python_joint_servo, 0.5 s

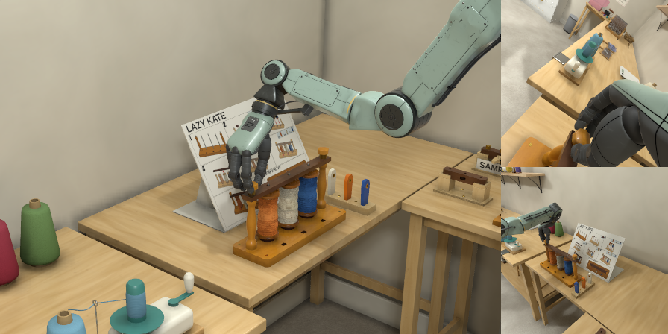R joints -14 26 72 37 -96 -84, 571 249 198, -1 -1 -100, -23 97 -1, 20, tips 19 36 149, 31 75 150, 8 76 150, -13 50 70. Torso joints 832. Base. Camera -879 1332 1013, 74 -55 -39, -59 -80 1
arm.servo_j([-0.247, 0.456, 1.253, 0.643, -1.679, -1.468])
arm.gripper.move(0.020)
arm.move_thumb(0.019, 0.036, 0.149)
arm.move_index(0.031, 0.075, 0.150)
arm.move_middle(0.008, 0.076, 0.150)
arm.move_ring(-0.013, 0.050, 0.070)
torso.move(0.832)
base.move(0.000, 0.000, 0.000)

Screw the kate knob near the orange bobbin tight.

arm.servo_j([-0.290, 0.222, 1.604, 0.435, -1.348, -0.742])
arm.gripper.move(0.005)
arm.move_thumb(0.021, 0.055, 0.143)
arm.move_index(0.029, 0.065, 0.147)
arm.move_middle(0.008, 0.066, 0.147)
arm.move_ring(-0.013, 0.051, 0.068)
